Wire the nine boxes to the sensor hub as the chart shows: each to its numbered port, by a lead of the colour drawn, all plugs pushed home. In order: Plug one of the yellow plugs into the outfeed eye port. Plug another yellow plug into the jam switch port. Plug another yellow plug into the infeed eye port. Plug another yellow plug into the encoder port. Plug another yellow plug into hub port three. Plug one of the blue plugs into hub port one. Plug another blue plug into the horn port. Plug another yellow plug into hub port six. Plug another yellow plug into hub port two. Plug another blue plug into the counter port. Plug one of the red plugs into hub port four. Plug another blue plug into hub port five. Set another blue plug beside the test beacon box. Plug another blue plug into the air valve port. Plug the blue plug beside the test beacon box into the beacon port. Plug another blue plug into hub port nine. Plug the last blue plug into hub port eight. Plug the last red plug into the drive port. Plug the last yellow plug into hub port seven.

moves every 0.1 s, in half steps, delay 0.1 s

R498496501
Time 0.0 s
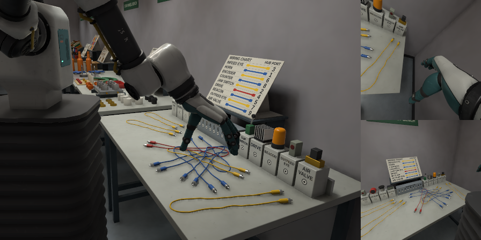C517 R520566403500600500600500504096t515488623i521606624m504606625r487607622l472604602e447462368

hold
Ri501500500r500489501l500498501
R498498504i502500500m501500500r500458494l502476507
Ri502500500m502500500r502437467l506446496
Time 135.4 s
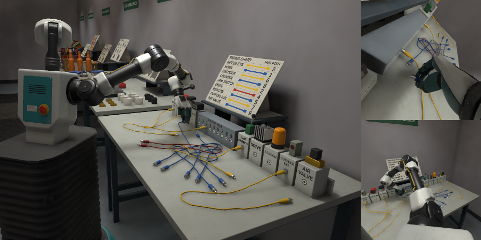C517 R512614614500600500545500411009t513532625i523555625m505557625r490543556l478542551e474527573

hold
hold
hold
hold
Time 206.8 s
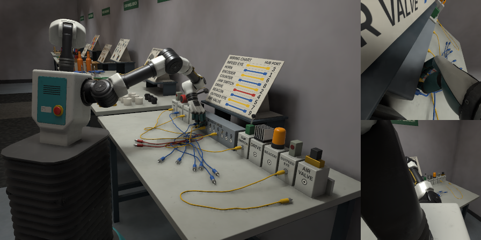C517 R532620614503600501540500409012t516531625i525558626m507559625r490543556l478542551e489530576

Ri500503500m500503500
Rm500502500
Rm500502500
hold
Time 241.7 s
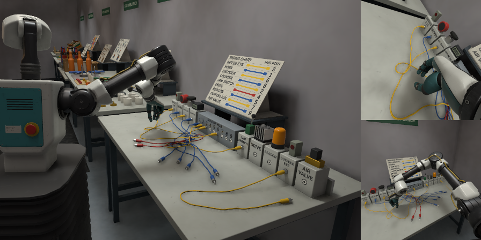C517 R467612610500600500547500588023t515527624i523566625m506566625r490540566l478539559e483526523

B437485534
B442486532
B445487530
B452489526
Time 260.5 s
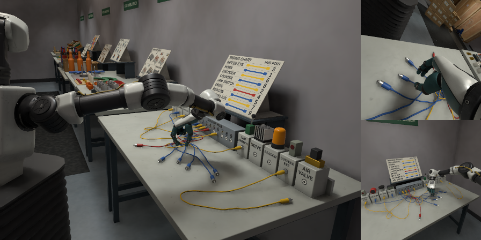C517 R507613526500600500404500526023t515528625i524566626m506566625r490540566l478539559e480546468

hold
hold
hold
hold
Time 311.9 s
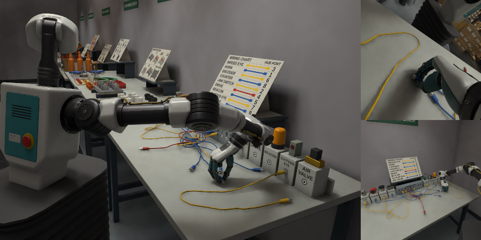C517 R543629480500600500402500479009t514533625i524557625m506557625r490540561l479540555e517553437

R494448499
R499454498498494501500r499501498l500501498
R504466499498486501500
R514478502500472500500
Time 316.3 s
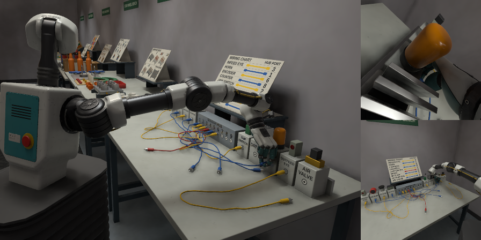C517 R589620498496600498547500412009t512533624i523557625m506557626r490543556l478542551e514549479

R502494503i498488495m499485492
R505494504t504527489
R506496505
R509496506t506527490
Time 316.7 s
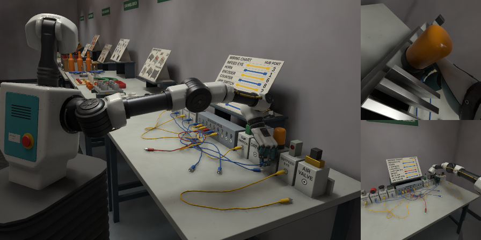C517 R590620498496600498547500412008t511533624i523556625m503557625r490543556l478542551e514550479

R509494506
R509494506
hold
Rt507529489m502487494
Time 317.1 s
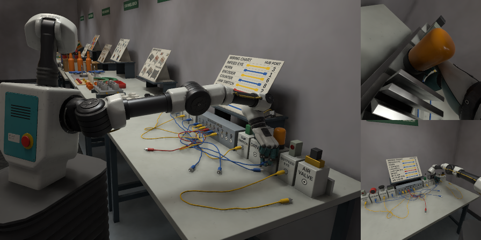C517 R591620498496600498546500411009t510533624i523556624m503557625r490543556l478542551e514553481

R505494504
hold
hold
R501494502502498496500
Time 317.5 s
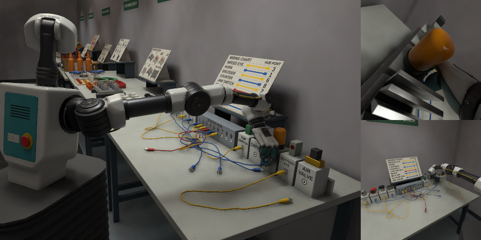C517 R591620499496600498546500411008t510533624i523556625m505557625r490543556l478542551e514554481

R496494498504496495500
R492494496504498495500
R489494495503498493500
R490494497
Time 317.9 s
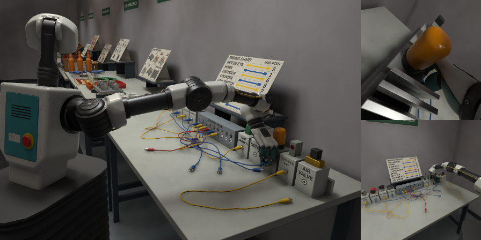C517 R590620498499600500547500412008t511533624i523556625m505557625r490543556l478542551e514549478

R492494499
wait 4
Rt502522492i499491496m500490495
Rt501508498i500497499m500496499
R493494497t500499500i500501500m500501500
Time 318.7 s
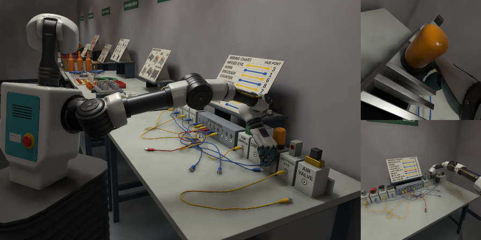C517 R590620498501600500547500412009t513533625i523557625m506557626r490543556l478542551e514546477

Rt500497500i499503500m499503500
Rt500496500i500505500m499505500
Rt501495499i500508500m500509499r500499502l501498502
Rt501497499i500505500m501506499r500498506l500499503
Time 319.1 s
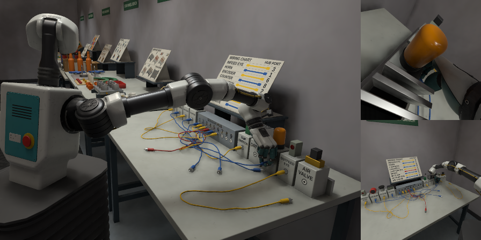C517 R590620498501600500547500412016t513529625i523560625m505560626r490543556l478542551e514545476

Rt501499500m501503500r500499504l501498506
Rt501501500r500499503l500499503
Rr500500502l501498503
R496492501l500499503
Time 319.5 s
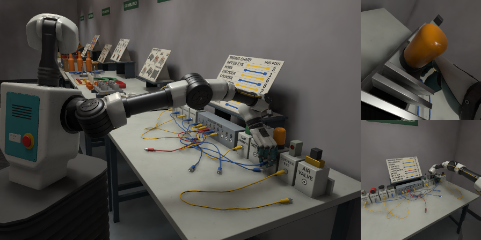C517 R590620498501600500547500412024t514527624i523565625m506566625r490541561l479540556e514545476

R496478501r500500502
R490464497r500500502
R464458484500502500500r500500502l500500501
R435460467501504502500r500500502
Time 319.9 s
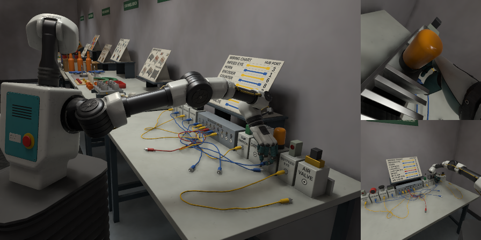C517 R590616499501600501548500412023t515527624i523565625m506566626r490541564l478539559e514543476

R415468459501504502500
R405482454498504501500r500499501
R422494465498504501500
R459498483
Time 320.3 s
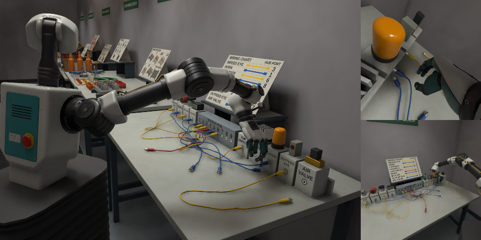C517 R575611491501600501545501411023t515527624i523565625m506566626r490541566l478539559e513532458

hold
R496498498
hold
hold
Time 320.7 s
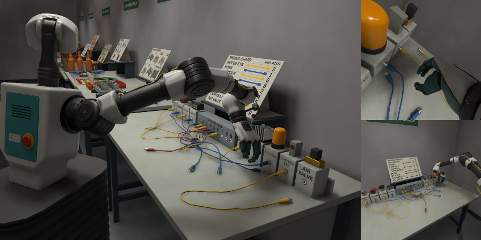C517 R570611489500600500544500410023t515527624i523565625m506566626r490540566l478539559e513531454

hold
R507498503
R520500511
R541502520
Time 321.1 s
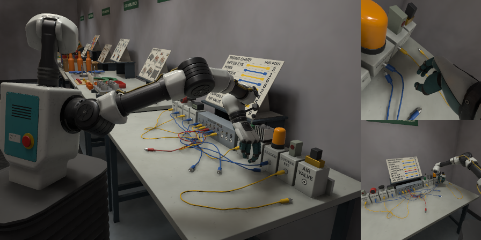C517 R570611489500600501544500410023t515527624i523565625m506566626r490540566l478539559e513531454

R558504528499502498500
R569506532
R566506532500502497500
R549514524
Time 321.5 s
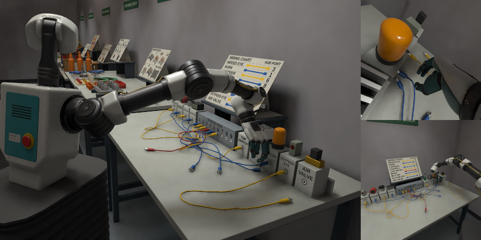C517 R580613493500600500543500410023t515527624i523565625m506566626r490540566l478539559e513536468

R529524514
R513528505
R503526500
R496514498
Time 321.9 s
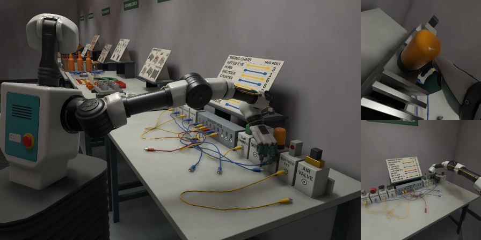C517 R589618498501600500543500410023t515527624i523565625m506566626r490540566l478539559e514546478

hold
hold
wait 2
Rt500505500i500497500m500495499
hold
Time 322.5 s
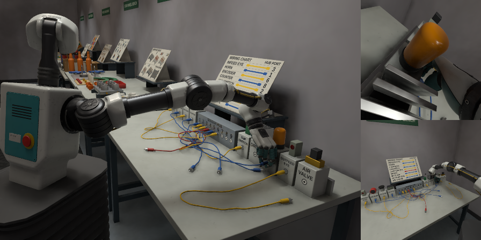C517 R589620498501600500543500410023t515527624i523565625m506566626r490540566l478539559e514547478

Ri500497500m500495500
Rt500499500i500497500m500496500
Ri500497500m500496500
Ri500496500m500495500
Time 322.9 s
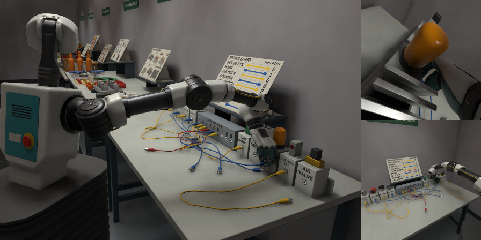C517 R589620499501600500543500410015t515531624i523562625m506560625r490540566l478539559e514547478

Ri500496500m500500501
Ri500496500m500501500
Ri500496500
Rt501506498i500499499m500496498
Rt502516495i499494497m500491496r500501498l501501498
Rt503525491i498489495m499487494r500500497
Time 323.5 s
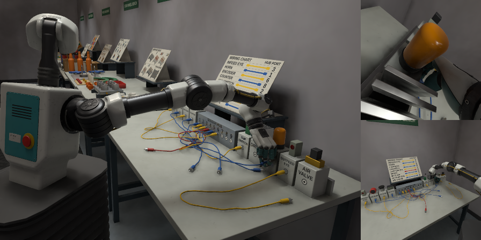C517 R590620498501600500543500410012t515530624i524557625m506558625r490540566l478539559e514547478

Rt503526490i497488495m499487494r500500497l501501497
Rt502525491r500500497
Rr500500497l500500498
R493496497r500500497l500500498
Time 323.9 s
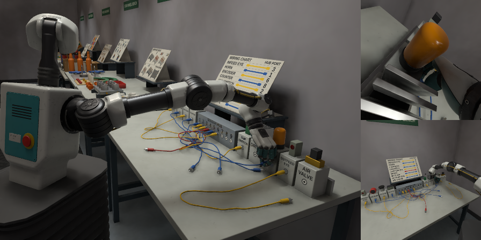C517 R589620498501600500543500410009t515532624i523557625m507556625r490540563l479540557e514547478

R490496497r500500497l500500498
R485496493
R481496491r500501497l500501498
R478496489500500500500
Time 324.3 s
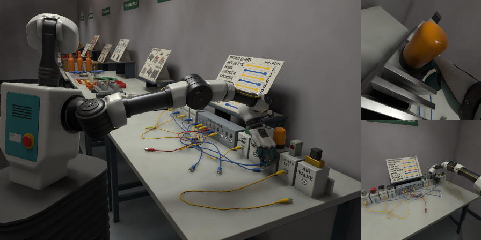C517 R589620499501600500543500410009t516533624i522557625m507556625r490540559l479540554e514546477

R474496487
R465492481t498524491r499501499l500501498
R458486478498500504500
R458484478498498504500t500514494i499491497m499495498r499501499
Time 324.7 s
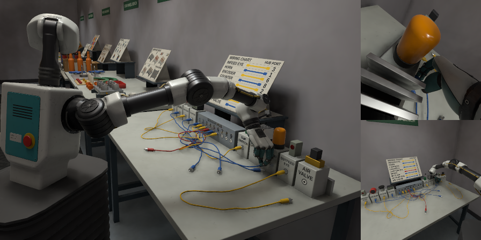C517 R585620497502600501543500410000t518542621i522554623m506549622r490541557l478541552e514541473

R466484482t501510496i500493498m499497499r500501500l500500501
R478490489498498501500t498495504i502501502m500503504r500498510l501497509
Rt498496504i501500502
Rt498499502i500498501
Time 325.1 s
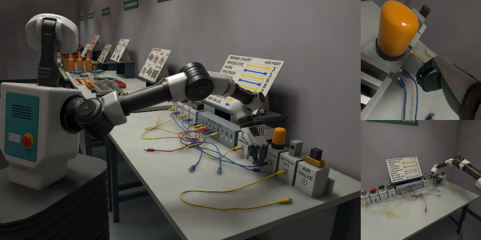C517 R579618493500600500544500410000t517544621i523553624m505547621r490542557l478541552e513536466

Ri500498499
Rt501513495i499493497m500494497r500501498l500501499
Rt502522490i497490495m499490494r500500497l501500497
Rt503525488i497488495m499488493r500500497l501500497
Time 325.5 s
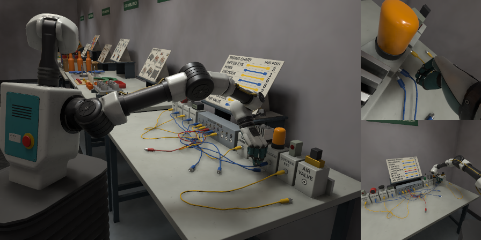C517 R579618493500600499545499410000t516542624i524551625m506550625r490540566l479539559e513536466

R496490498t502520490i498491496m500492495l501500499
R496480498t501505497i499500499m501502499r500500501l500500501
R507478503503500498500t499487501i500510500m501515502r500500502l500500502
R525486512506502491500t498482502i501512500m501516502r500500502
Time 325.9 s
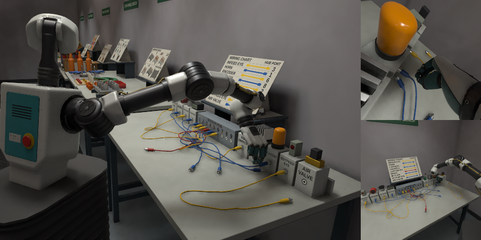C517 R579616493500600499544499410000t517546622i524553625m506547623r490540563l479539557e513536466

R538500520508504487500i501510501m500515503r500500502l500500502
R544514525507504485500i499506500l500500501
R537522518506502488500i499502500
R520526508
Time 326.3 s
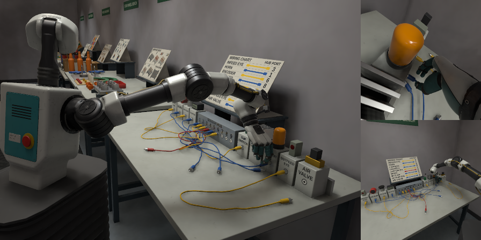C517 R585616496506600503543501410019t515530624i525564625m507564625r490540566l479539559e513539471

R504516502502500496500m500501500
R497506500
hold
hold
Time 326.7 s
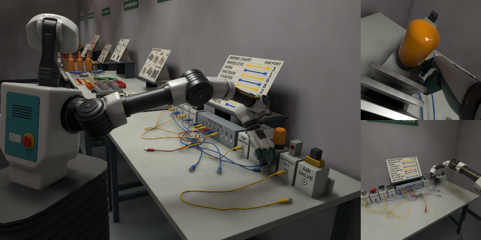C517 R589621499510599505542501409022t515528624i524566625m506566626r490540566l479539560e514542474

Rt500505500i500496500m500495500
hold
Ri500496500m500494500
Rt500499500i500495500m500494500
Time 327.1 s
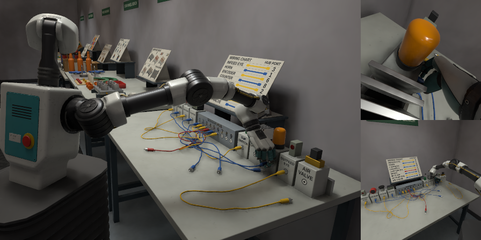C517 R589621499510599505542501409016t515531624i524563625m506562626r490540566l479539560e514542474

Rm500494500
Ri500495500m500499499
Ri500495500m500500499
Rt501506498i499498499m500496498
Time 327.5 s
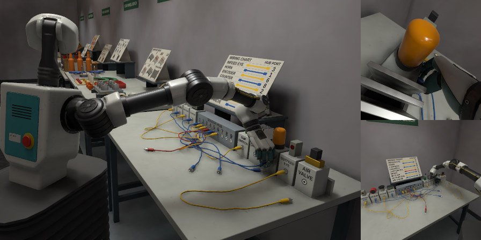C517 R589621498510599505542501409013t515529624i524558626m506558625r490540566l479539560e514542474

Rt502519494i498492496m500490496r500501498l500501498
Rt503530488i497487494m499485493r500500497l501500497
Rt504533486i497484493m499484492r500500497l501500497
Rr500500497l501500497
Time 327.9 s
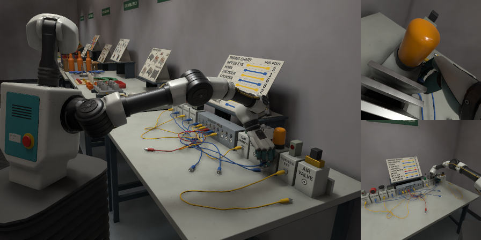C517 R589621498510599505542501409009t515532624i524557625m507556625r490540564l479539557e514542474

Rt503531486m497484492r500500497
Ri496485494r500500497l500500498
Rr500500497l500500498
hold
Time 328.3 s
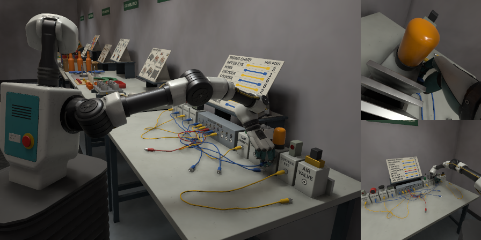C517 R589621498510599505542501409008t516532624i524557625m510556625r490540560l479539554e514542474

R497496500500500500500t503531486r500501497l500501498
R499494498498500504500
R499492498495498511500
R499492498495496513500m496483491r500501499l500501499
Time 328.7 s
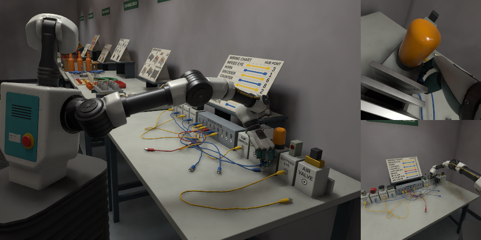C517 R589621498509599505542500409008t516533624i523557625m509556625r490541557l479540552e514543474

R499492498494496512500
R495494496496498508500
R491494494m503486492r499501499l500501499
R487496492
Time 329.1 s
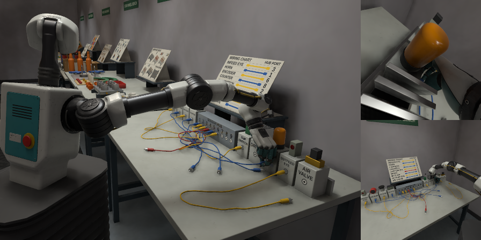C517 R590620499501600501545500410008t515532624i523557625m501554625r490542556l478541551e514546477

R483496490500500500500
R479496488
R476496487t500531486r500501500
R476496487
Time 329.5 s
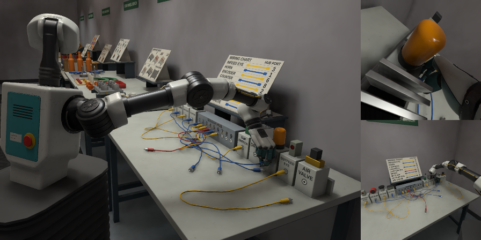C517 R588620498501600501545501411008t516532624i523557625m502555624r490542556l478542551e514544475

R484496491
R485498493
R487498495
R488496494t500531486i498484492m504485492
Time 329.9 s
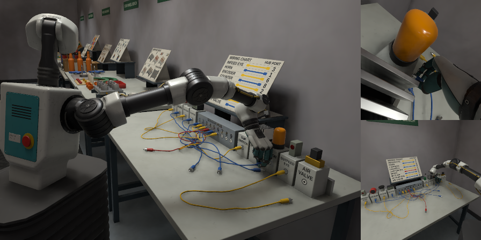C517 R585620496501600501545501411008t516532624i523557625m501555624r490543556l478542550e514541473

R491494494
R492494496
Rt499531486i496485493
hold
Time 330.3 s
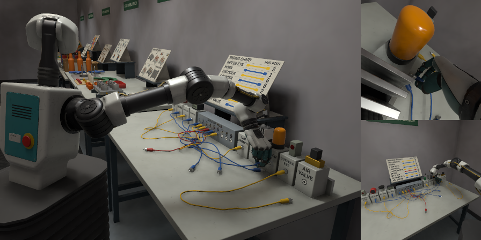C517 R584620496501600501545501410008t516532624i525556625m501554624r490543556l478542550e514540471

hold
Rt499531486m504484491
R489490495t498528489i497486495m504485492
R478482489t497525490i498488495m503487493
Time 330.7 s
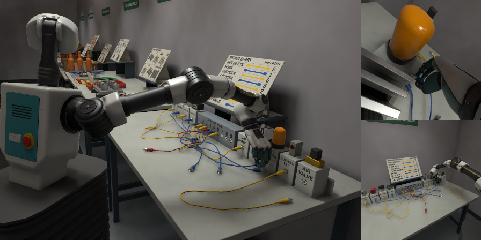C517 R584620496501600501545500410008t515532624i524556625m505555625r490543556l478542550e514540471

R465474481500504500500t498524491i498489496m498490495
R458472471500510500500t502522492i499492497m496492496
R460478464500524500500t506520493
R468488454498540501500t507519494m498489495
